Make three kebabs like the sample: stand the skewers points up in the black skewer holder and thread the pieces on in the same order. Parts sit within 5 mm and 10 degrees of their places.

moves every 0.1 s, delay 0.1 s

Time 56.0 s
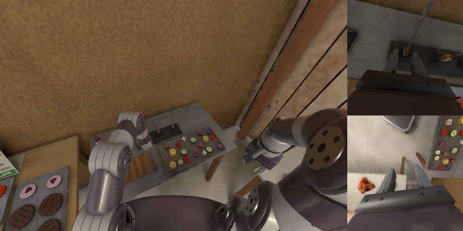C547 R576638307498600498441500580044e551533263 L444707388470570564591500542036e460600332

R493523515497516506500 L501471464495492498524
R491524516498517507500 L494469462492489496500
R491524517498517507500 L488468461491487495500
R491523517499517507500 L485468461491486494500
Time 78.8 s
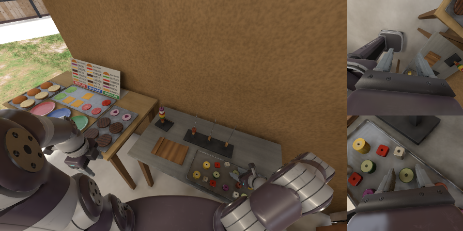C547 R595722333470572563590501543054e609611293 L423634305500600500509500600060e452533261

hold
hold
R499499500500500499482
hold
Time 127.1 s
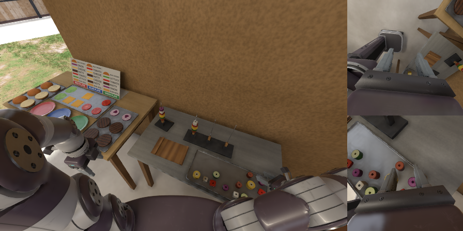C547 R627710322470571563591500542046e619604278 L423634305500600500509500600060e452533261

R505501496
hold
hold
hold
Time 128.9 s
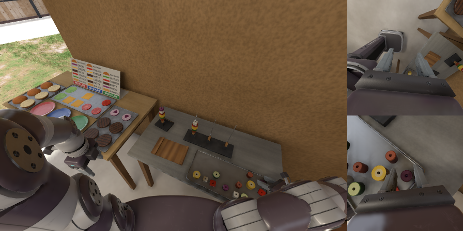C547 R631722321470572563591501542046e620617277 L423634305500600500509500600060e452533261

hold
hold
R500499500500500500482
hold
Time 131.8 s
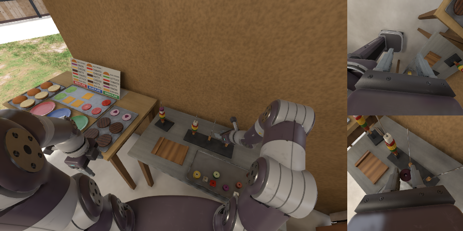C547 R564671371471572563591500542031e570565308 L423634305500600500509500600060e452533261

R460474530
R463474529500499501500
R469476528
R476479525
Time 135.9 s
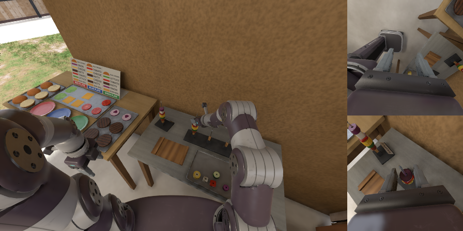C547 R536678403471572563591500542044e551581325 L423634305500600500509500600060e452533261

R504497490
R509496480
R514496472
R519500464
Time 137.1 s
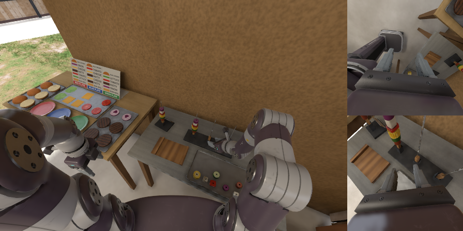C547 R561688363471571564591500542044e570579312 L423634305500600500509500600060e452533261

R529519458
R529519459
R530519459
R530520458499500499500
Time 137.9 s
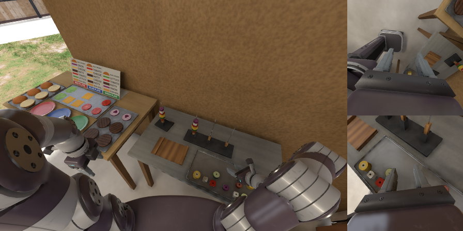C547 R585704329470571564591500542044e600593292 L423634305500600500509500600060e452533261

R523515467
R516511476
R510506486
R504503494
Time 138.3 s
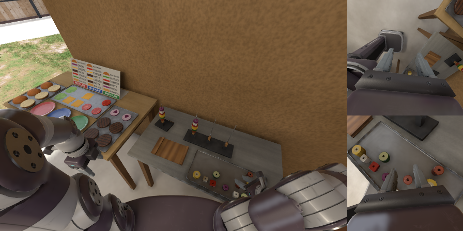C547 R594710317470571564591500542044e609599280 L423634305500600500509500600060e452533261

hold
R500500500499500500500
hold
hold
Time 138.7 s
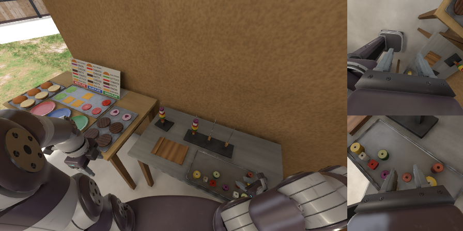C547 R595710316470571563591500542044e610600278 L423634305500600500509500600060e452533261

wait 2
R499499500
R499499501
R499499501
R499499501
hold
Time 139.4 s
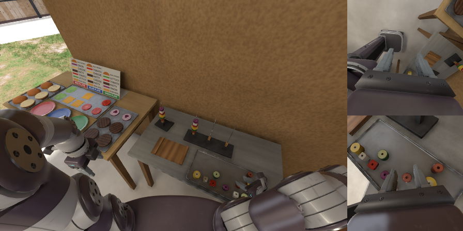C547 R594710317470572563591500542044e610599279 L423634305500600500509500600060e452533261

hold
R499506499
R499514498
R498521497
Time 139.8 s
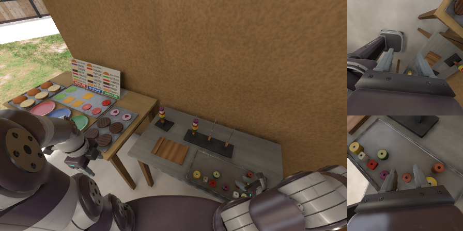C547 R594712317470572563590500543044e610600279 L423634305500600500509500600060e452533261

R499524498
R499519499499501499500
R499511499
R499505499
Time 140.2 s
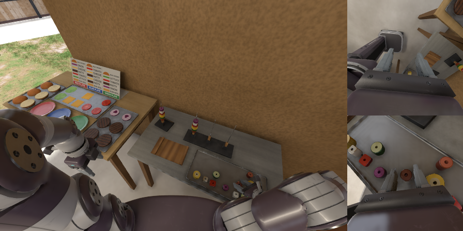C547 R594721316471572563591500542044e610609279 L423634305500600500509500600060e452533261

hold
R500500500
R500500500500500500482
hold
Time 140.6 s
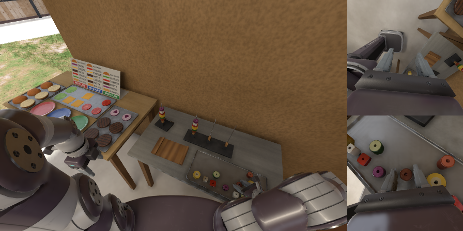C547 R594722316471572563591500542044e611611279 L423634305500600500509500600060e452533261

hold
hold
R499498500
R499494500500500500495
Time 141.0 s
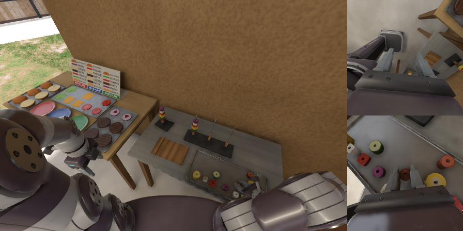C547 R594722316471572563591500542029e611611279 L423634305500600500509500600060e452533261

R499488500
R497478504
R495470509
R492464518
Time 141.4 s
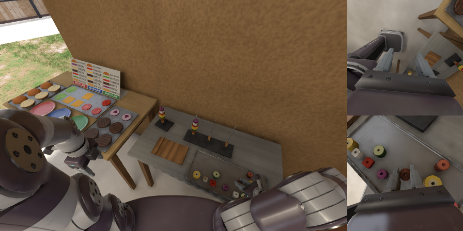C547 R593715317471572563591500542029e610606279 L423634305500600500509500600060e452533261

R488461526
R485461533
R484462537
R483463538
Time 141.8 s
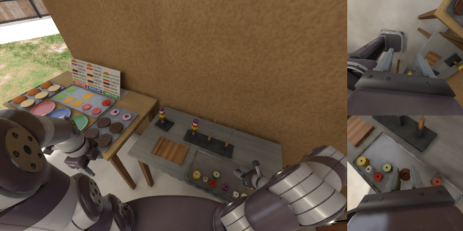C547 R589700329472573562591500542029e602590288 L423634305500600500509500600060e452533261

R483463538
R483462539
R483462539
R483463538
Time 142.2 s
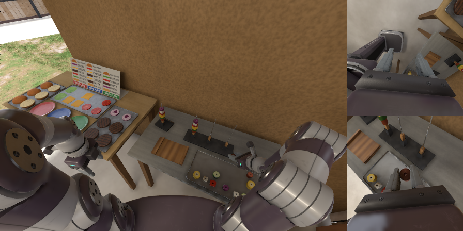C547 R582684345472573562591500542029e589576297 L423634305500600500509500600060e452533261

R484463538501499501500
R484463538
R484463537
R484464537
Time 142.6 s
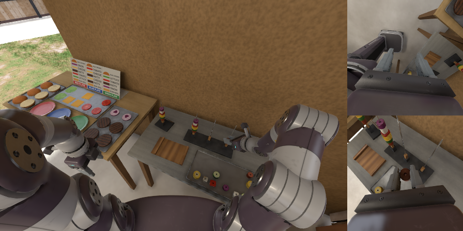C547 R575669361471573562591500542029e578565301 L423634305500600500509500600060e452533261

R484465536
R485469533
R487474528
R491482520
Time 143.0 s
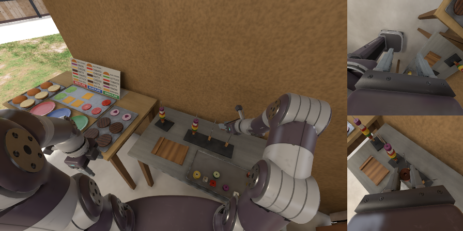C547 R569656377471573562591500542029e569558303 L423634305500600500509500600060e452533261

R495489511
R498495504
hold
R500499499
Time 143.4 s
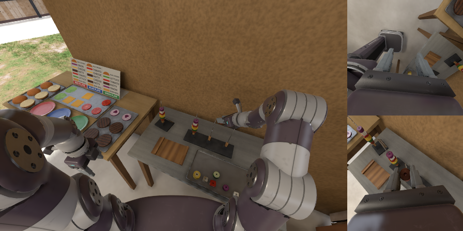C547 R567652381471572563591500542029e567556304 L423634305500600500509500600060e452533261

hold
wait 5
R500499498
R501500497
hold
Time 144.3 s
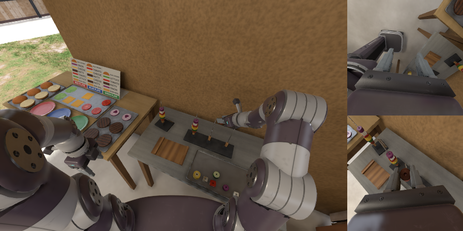C547 R567652381471572563591500542029e567556304 L423634305500600500509500600060e452533261

R500499499
hold
R499499500
R497499504
R494499510
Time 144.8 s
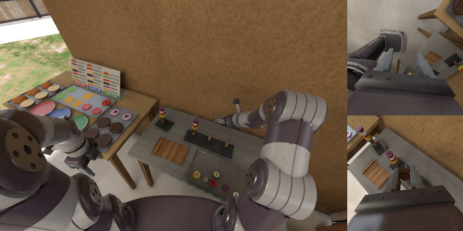C547 R567652381471572563591500542029e567556304 L423634305500600500509500600060e452533261

R491499518501500500500
R489499522
R492501517
R495504509
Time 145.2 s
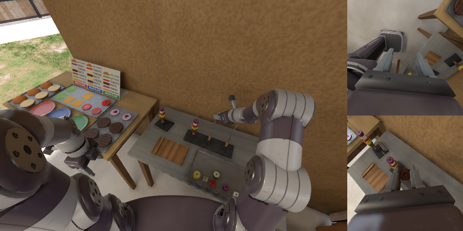C547 R563652389471572563591500542029e565558308 L423634305500600500509500600060e452533261

R498506503
R500510500
R500521499
R500532499
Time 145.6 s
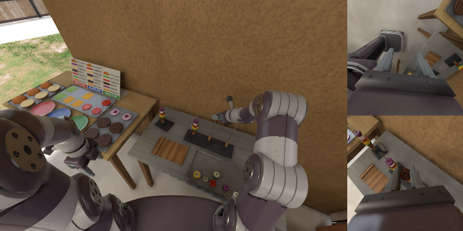C547 R562658391471572563591500542029e566563312 L423634305500600500509500600060e452533261

R500541500501500500500
R501547500
R501550499
R500550499
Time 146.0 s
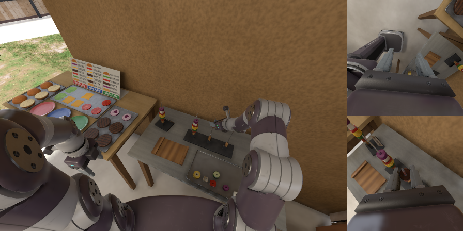C547 R562676391471572563591500543029e568573317 L423634305500600500509500600060e452533261

R500550499
R501549499e506541514
R501540498e506534513
R500529499e503526507 Le499500500
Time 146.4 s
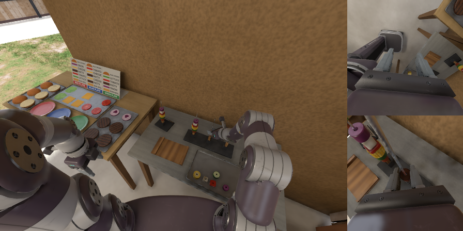C547 R562697391470572563590500543029e570591324 L423634305500600500509500600060e452533261

R500515499
R500505499500500500514
hold
hold
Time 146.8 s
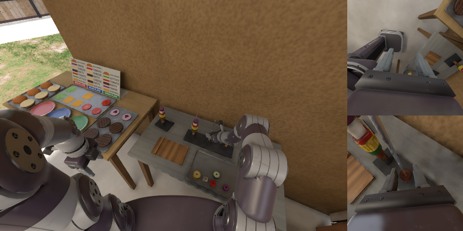C547 R562703391471572563591500542043e571599326 L423634305500600500509500600060e452533261

hold
R500499498
R501498495
R504497490
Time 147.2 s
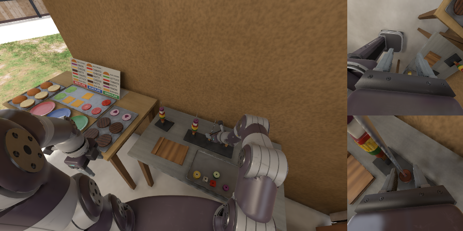C547 R562703390471572563591500542043e571599325 L423634305500600500509500600060e452533260

R508496482
R510496473
R510497465
R509501458500499500511
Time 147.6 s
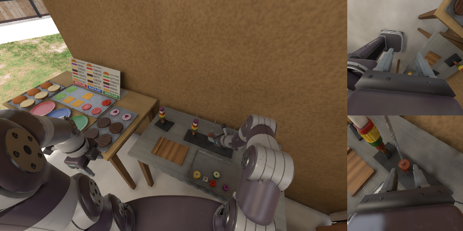C547 R566702382471572563591500542043e573596322 L423634305500600500509500600060e452533260

R504505454500498500500
R499508451500497500500
R496510451500497500500
R495511451500497500500
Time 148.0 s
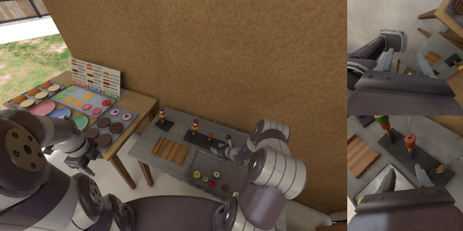C547 R567704362469571563589500545054e579594315 L423634305500600500509500600060e452533261

R495510451
R495510451499498500500
R496509456499497500500
R496508462500497500500
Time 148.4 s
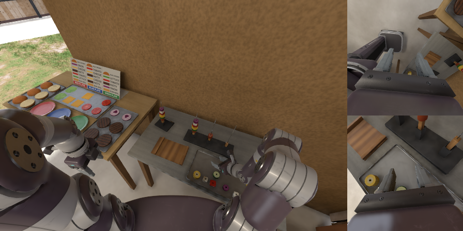C547 R565708342467572561588500548054e585597307 L423634305500600500509500600060e452533261

R496506473
R498504484
R499502492
hold
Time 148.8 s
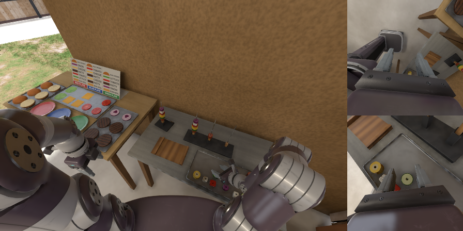C547 R564711332465571561587500550054e590600301 L423634305500600500509500600060e452533261

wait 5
R500499500
hold
hold
hold
R500507498
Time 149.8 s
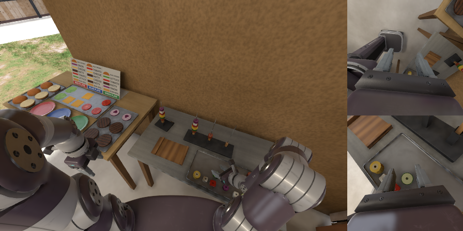C547 R564711332465571561587500550054e590600301 L423634305500600500509500600060e452533261

R500515497
R500521497
R500524497499500499500
R500520497
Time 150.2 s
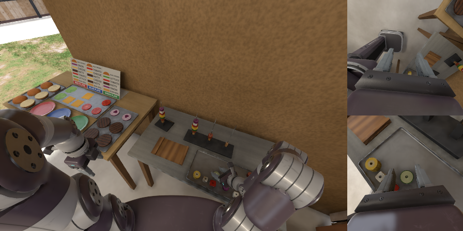C547 R564718331465571561587500550054e591606301 L423634305500600500509500600060e452533261

R500512498
R500505499
hold
hold
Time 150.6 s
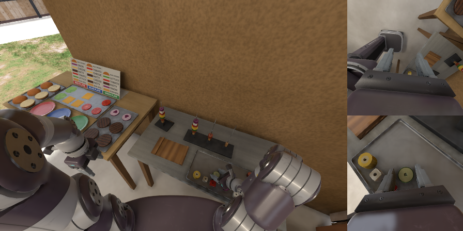C547 R564723330466572560587500550054e591612301 L423634305500600500509500600060e452533261

R499500499500499500483
hold
R500499500
R500499500500500500497
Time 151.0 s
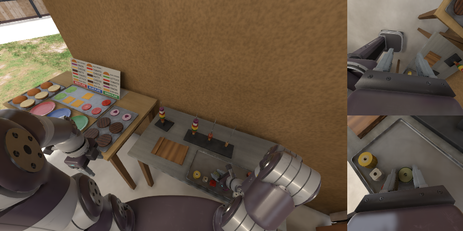C547 R564723330465572560586500551038e591612301 L423634305500600500509500600060e452533261

hold
hold
R500498500
R500494499
R500488500
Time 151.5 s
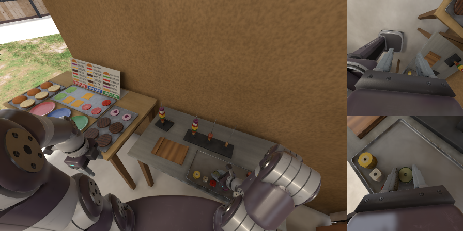C547 R564722330465572560586500551038e591612301 L423634305500600500509500600060e452533261

R500478503
R500469507500501500500
R501462514
R501458521500501500500
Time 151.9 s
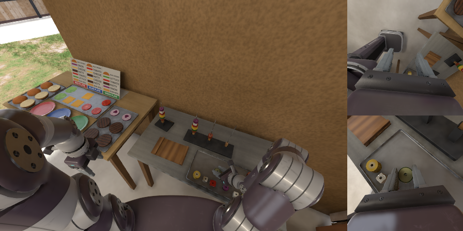C547 R565712333466572560587500550038e590603302 L423634305500600500509500600060e452533261

R502456527
R503457531501501501500
R503457533501502501500
R503457532
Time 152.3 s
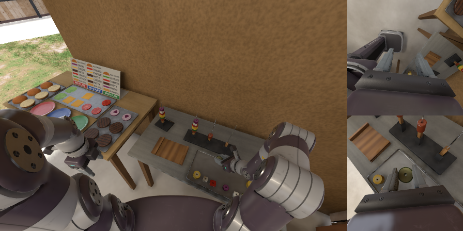C547 R566694345467572561588500548038e583585304 L423634305500600500509500600060e452533261

R503457532500501501500
R504458532500502501500
R504458532
R504458532501502500500
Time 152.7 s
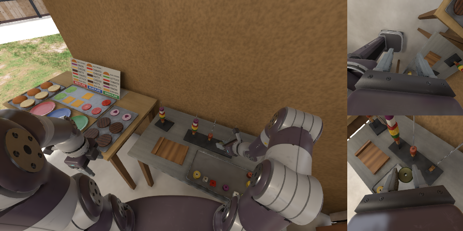C547 R568676359469573561589500545038e576570304 L423634305500600500509500600060e452533261

R502458531
R501460531
R499465529500501500500
R497473525
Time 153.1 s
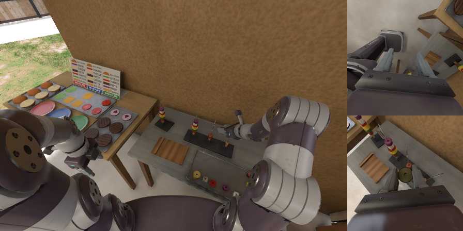C547 R569659373470572562590500544038e571559303 L423634305500600500509500600060e452533261

R496482518
R496489511
R497494505
hold
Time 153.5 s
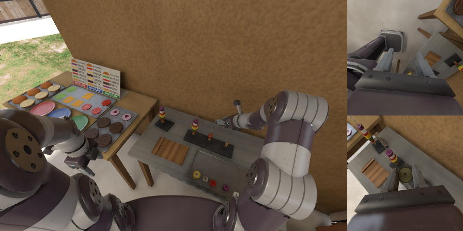C547 R568653380471573562590500543038e568556304 L423634305500600500509500600060e452533261

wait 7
R500499498
hold
hold
hold
R497499505
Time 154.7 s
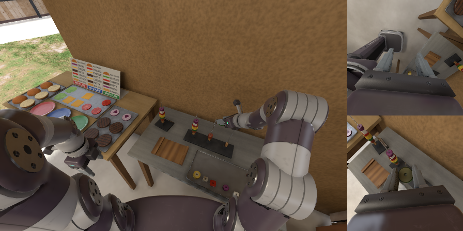C547 R567653380470572562590500543038e568556304 L423634305500600500509500600060e452533261

R494499512
R491500519501501501500
R490500523
R492502518
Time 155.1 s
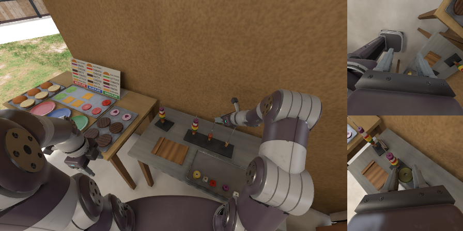C547 R565653385470572563590500543038e567558307 L423634305500600500509500600060e452533261

R495505510
R498508504
R500512500
R500524499
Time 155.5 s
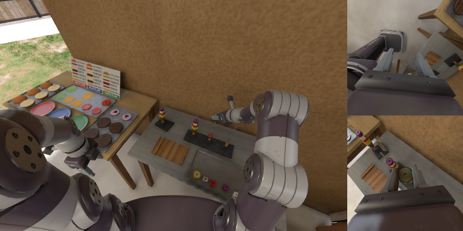C547 R563656391470572563591500542038e566561311 L423634305500600500509500600060e452533261

R500537499
R500547500
R501552500
R501554499
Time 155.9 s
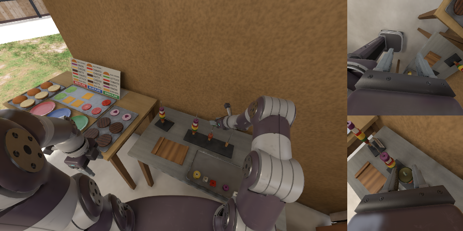C547 R563670391470572563590500543038e568571317 L423634305500600500509500600060e452533261

R500553498
R500543498
R500532498
R500518499
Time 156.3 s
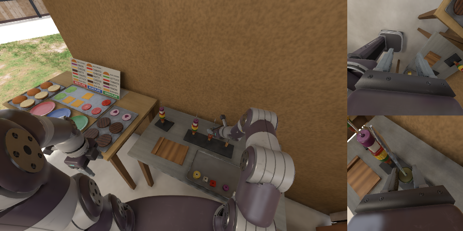C547 R562692391470572563590501543038e570589323 L423634305500600500509500600060e452533260

R500507499500501500519
hold
hold
hold
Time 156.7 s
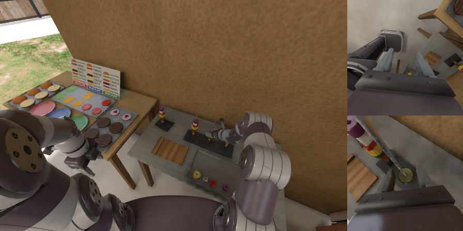C547 R563698391470572563591501542057e570594324 L423634305500600500509500600060e452533261

R501499499
R502498495
R504497490
R507496481e508492495 Le499500500
R509497472500499500500
